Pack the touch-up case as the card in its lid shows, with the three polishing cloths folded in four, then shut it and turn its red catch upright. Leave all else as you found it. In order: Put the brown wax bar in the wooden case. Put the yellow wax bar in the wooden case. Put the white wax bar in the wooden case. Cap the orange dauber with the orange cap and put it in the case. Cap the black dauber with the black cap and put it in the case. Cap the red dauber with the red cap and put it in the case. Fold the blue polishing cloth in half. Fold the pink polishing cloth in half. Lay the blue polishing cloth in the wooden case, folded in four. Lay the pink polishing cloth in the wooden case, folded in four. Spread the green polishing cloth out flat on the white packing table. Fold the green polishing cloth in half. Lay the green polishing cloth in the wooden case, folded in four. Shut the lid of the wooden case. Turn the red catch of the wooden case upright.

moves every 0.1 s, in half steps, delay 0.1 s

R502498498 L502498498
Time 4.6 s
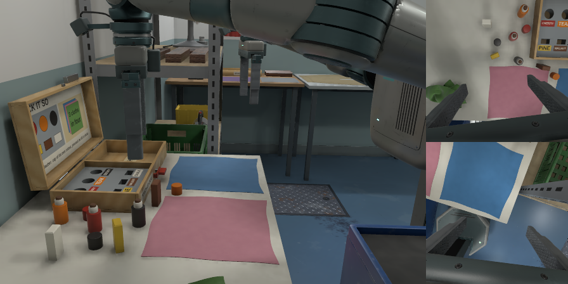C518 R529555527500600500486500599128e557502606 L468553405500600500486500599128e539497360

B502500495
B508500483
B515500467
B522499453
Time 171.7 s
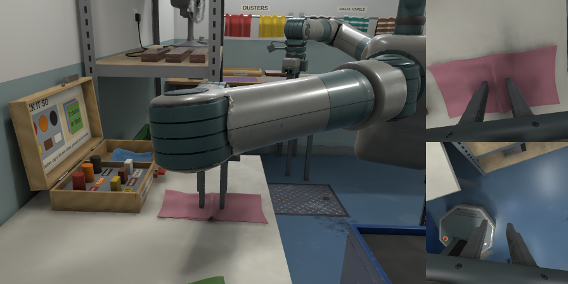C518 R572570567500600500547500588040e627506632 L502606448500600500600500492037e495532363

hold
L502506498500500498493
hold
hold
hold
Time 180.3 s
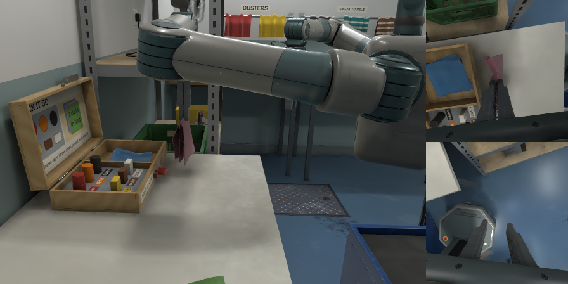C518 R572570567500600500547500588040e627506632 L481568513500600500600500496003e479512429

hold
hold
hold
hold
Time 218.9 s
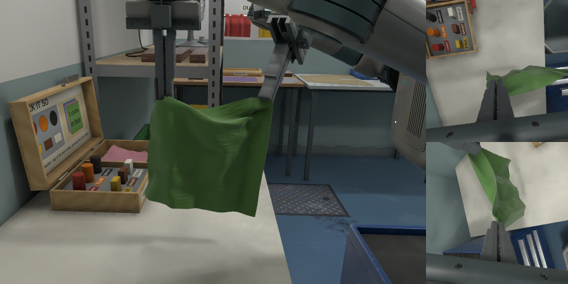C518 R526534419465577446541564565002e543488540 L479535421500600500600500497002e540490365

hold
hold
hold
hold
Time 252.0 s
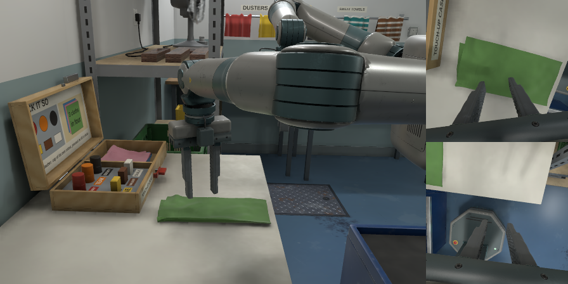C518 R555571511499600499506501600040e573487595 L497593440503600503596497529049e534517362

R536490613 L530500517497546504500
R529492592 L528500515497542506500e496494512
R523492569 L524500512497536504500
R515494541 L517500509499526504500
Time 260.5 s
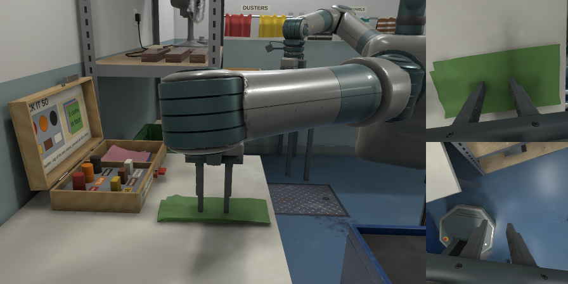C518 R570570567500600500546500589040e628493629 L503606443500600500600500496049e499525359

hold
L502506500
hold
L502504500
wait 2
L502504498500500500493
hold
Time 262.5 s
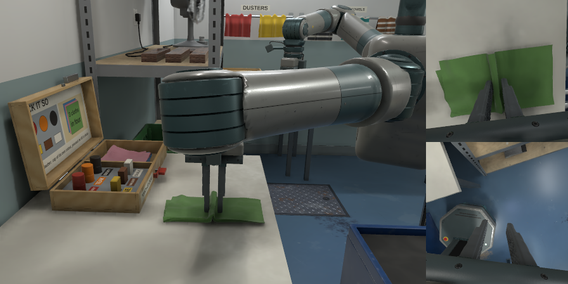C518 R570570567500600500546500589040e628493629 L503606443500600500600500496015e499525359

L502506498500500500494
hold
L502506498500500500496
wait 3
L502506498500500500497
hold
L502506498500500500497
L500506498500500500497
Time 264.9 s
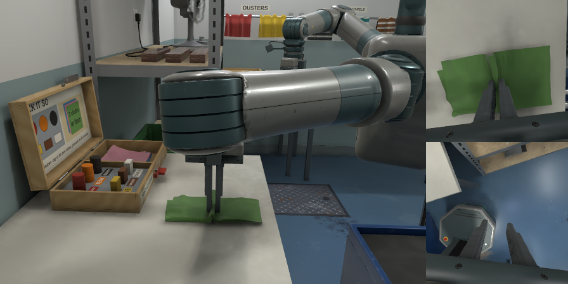C518 R570570567500600500546500589040e628493629 L503605443500600500600500496007e499525359

L502442498
L502438500
L502436500
L502436500
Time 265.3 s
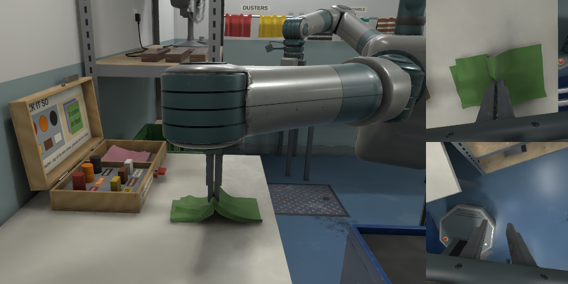C518 R570570567500600500546500589040e628493629 L503598443500600500600500496003e500522358

L502436500
L502436500
L502436500
L502436500
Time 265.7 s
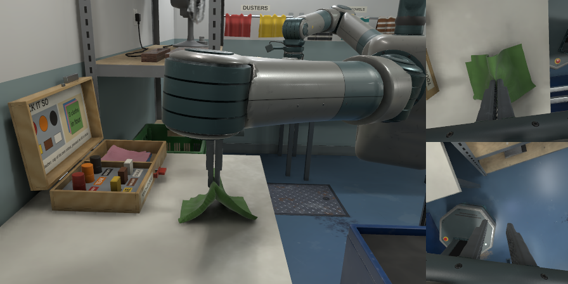C518 R570570567500600500546500589040e628493629 L503587443500600500600500496003e500518358

L502436500e501468508
L499436508
L497438518
L492448535498498500500
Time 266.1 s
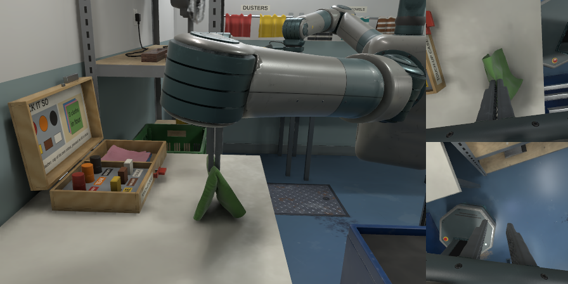C518 R570570567500600500546500589040e628493629 L503579443500600500600500496003e500514358

L487460553
L485474566
L481484574
L481490576
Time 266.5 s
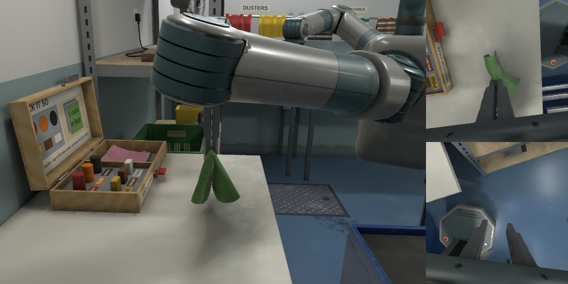C518 R570570567500600500546500589040e628493629 L500571451500600499600500497003e494509369

L481492578
L481492578e467480578
L481492578
L481492578
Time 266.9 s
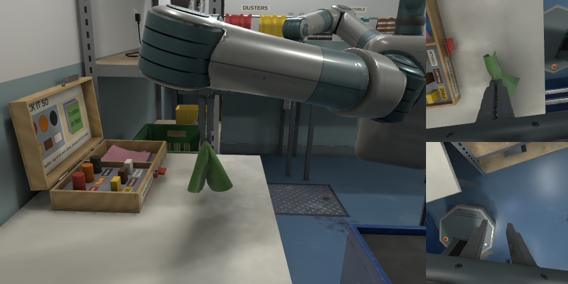C518 R570570567500600500546500589040e628493629 L497571462500600499600500497003e490507378

L481492578
L481492578
L481492578
L481492578
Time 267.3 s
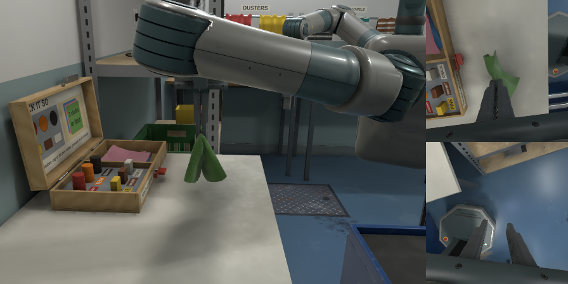C518 R570570567500600500546500589040e628493629 L494569474500600499600500497003e486504390

L481492578
L480492580
L480492580e489490577
L481494578e491492576
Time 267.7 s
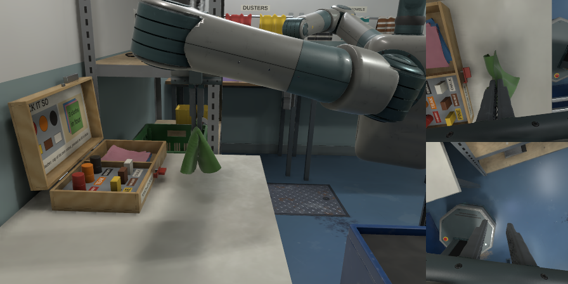C518 R570570567500600500546500589040e628493629 L491569486500600499600500497003e483503402

L481494578e493492576
L479492578502500500500e495496576
L479492576e497496577
L482494570
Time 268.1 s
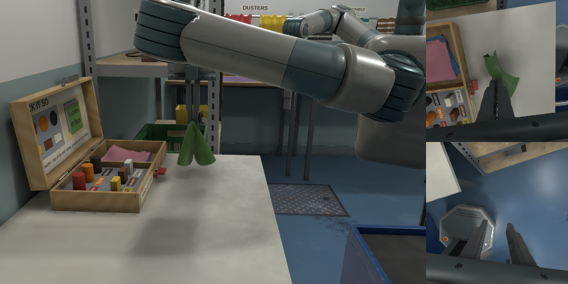C518 R570570567500600500546500589040e628493629 L487568500500600499600500497003e482501417

L486494559
L491496539
hold
L499498508
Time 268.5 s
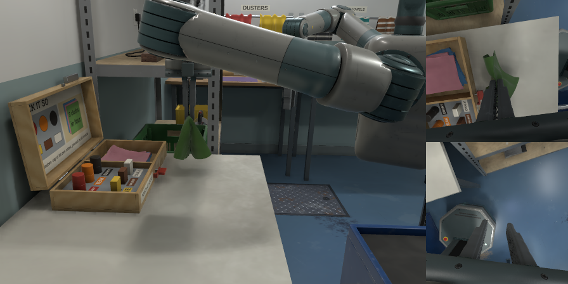C518 R570570568500600500546500589040e628493629 L485567508501600499600499497003e482501424

hold
hold
hold
hold
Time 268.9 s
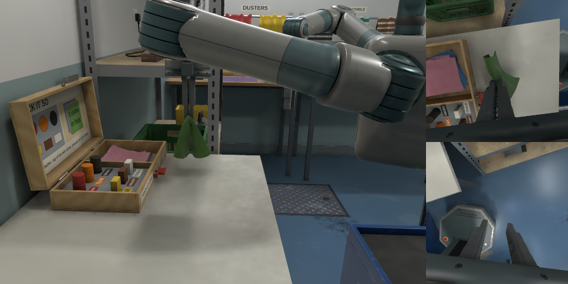C518 R570570568500600500546500589040e628493629 L484567510500600500600500497003e482501425

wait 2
L488502500
L473508502
L459514503
L452516506
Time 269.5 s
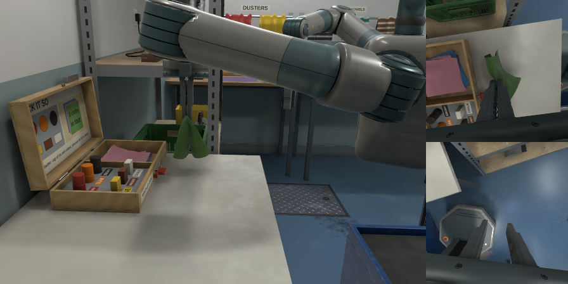C518 R570570568500600500546500589040e628493629 L482568510500600500600500497003e481502425

L450516508
L450516508502502502500
L448516506
L448516506
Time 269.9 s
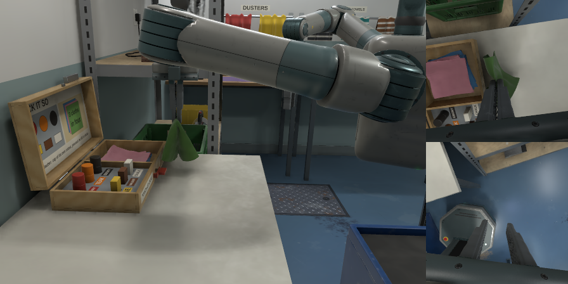C518 R570570568500600500546500589040e628493629 L474570511500600500600500497003e481504426

L447516503
L447514503e499508518
L447514501500500502500
L447512501499500504500
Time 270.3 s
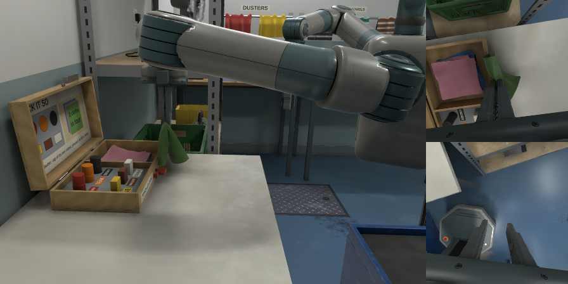C518 R570570568500600500546500589040e628493629 L466573512500600500600500496003e480507428

L447512501
L447514499501500504500
L447516499
L447516499501500504500
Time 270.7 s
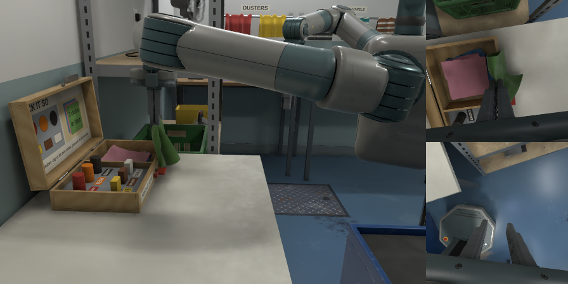C518 R570570568500600500546500589040e628493629 L456576513499600500600501496003e480509430

L451518500
L453518500501500504500
L453520500501500504500
L453518500501500506500
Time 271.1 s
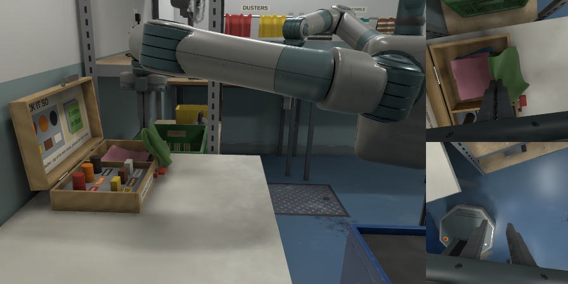C518 R570570568500600500546500589040e628493629 L450579513497600500600503496003e480511432

L455518501
L457518501499500506500
L457518501
L458518499501500506500
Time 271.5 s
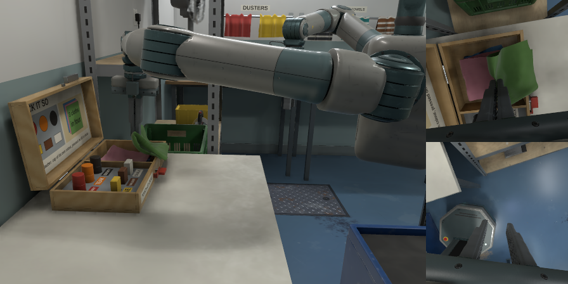C518 R570570567500600500546500589040e628493629 L442582513495600500600505496003e480513435

L460518499e500510522
L460518499501500504500
L460516499501500504500
L462516500
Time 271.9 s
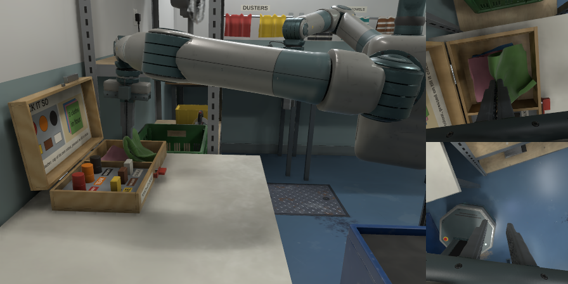C518 R570570567500600500546500589040e628493629 L436585513493600500600507496003e480515437

L464516500499500504500
L466516498
L468514499
L470512499
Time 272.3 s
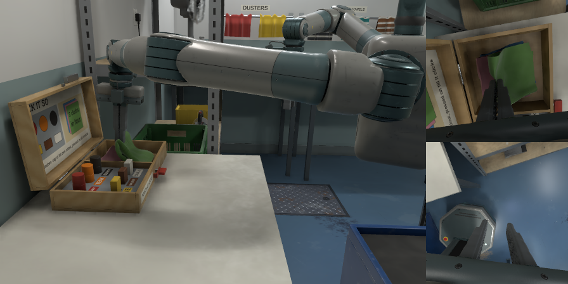C518 R570570568500600500546500589040e628493629 L430588514492600500600508496003e480517440

L472512499502500502500
L474512500
L476514498
L480516499
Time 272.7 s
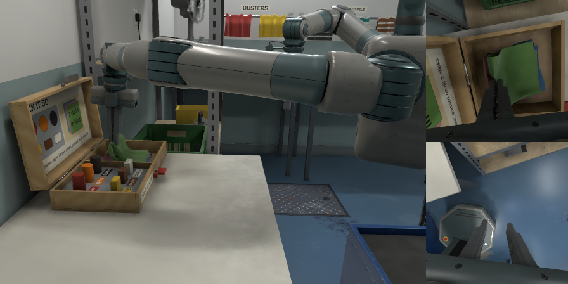C518 R570570568500600500546500589040e628493629 L425590514491600501600509496003e481519444

L484518499
L490518500
L494514499
hold
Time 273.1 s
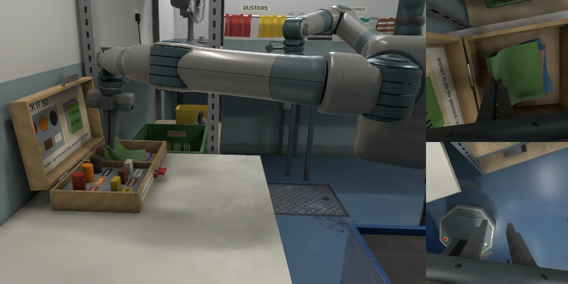C518 R570570568500600500546500589040e628493629 L423593514491600501600509496003e481521445

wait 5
L501498496
hold
hold
L501498496500500500509
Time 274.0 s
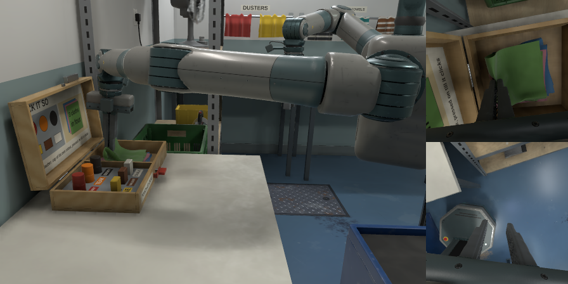C518 R570570568500600500546500589040e628493629 L422594514491600501600509496003e481522446

L501498496500500500522
L498496498
L498496498500500500511
L498492500
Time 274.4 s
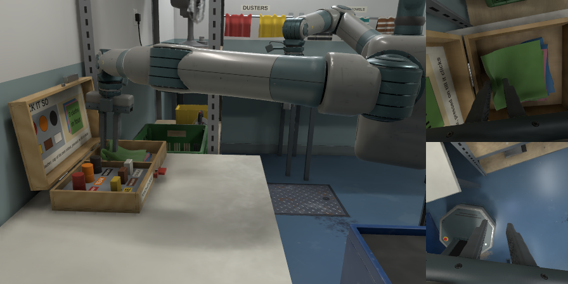C518 R570570568500600500546500589040e628493629 L422593514491600501600509496036e481522446

L498488498
L500478498
L500470498
L500472498
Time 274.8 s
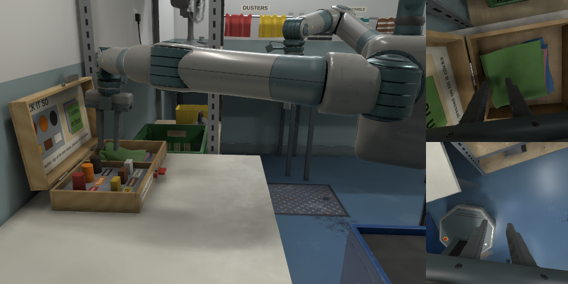C518 R570570568500600500546500589040e628493629 L422592514491600500600509496036e481521446

hold
hold
hold
hold
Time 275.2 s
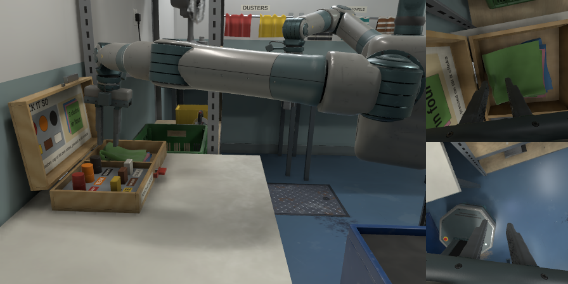C518 R570570568500600500546500589040e628493629 L421589514491600501600509496036e481520447

hold
L517486497500498500500
L531474495502494498503
L550460494504490499500e494468461
L560448492505486497505e495464457
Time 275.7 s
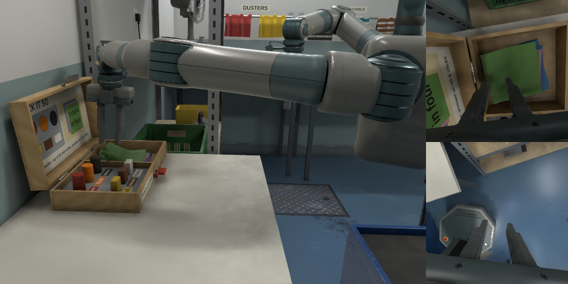C518 R570570568500600500546500589040e628493629 L424587514491600501600509498039e481519445

L562436494507478497500e497460455
L556424493509470497504e499460459
L543420497512464500500e500460464
L529418499512460500505e505458472
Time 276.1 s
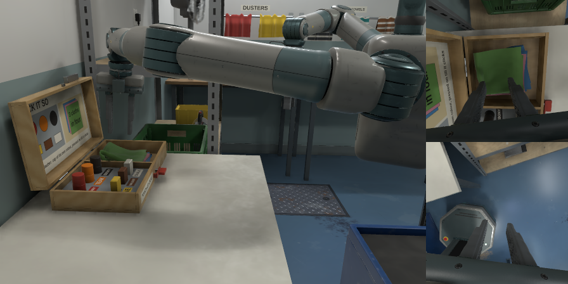C518 R570570568500600500546500589040e628493629 L432577513492600504599508510047e480512437

L514422498512458500500
L506424499512456500504
L502424500514456500500
L500426500514454502504
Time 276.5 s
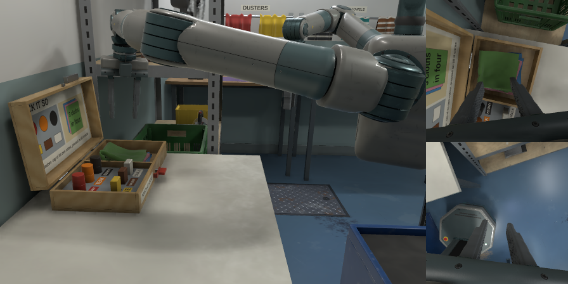C518 R570570568500600500546500589040e628493629 L435564513489599509593507535056e481505432

L500424500514456502500
L500424500512456502504
L498426500512456502500
L496428499512456502504e510464502
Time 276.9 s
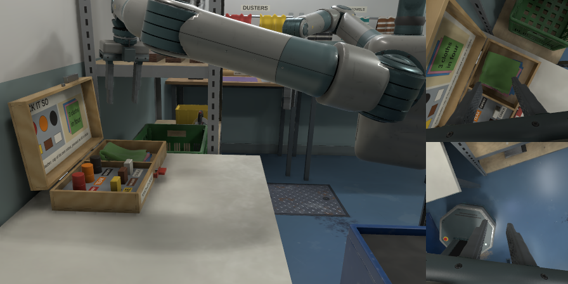C518 R570570567500600500546500589040e628493629 L434554513486598512584505554064e482501430

L490432500512456504500e512462502
L484434499511456506504
L476438500511454506500
L468442499511454508504
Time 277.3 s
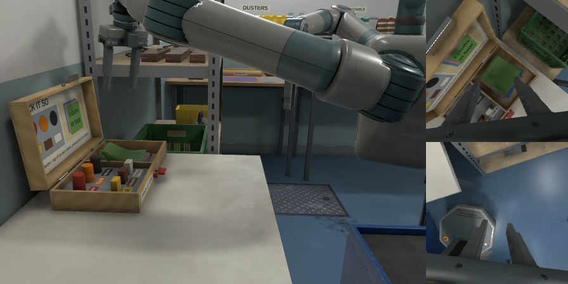C518 R570570567500600500546500589040e628493629 L433544514481597514568503573072e484495429

L460450499511456510500
L452454498508456512504
L445460499508456513500
L437464500506456513504
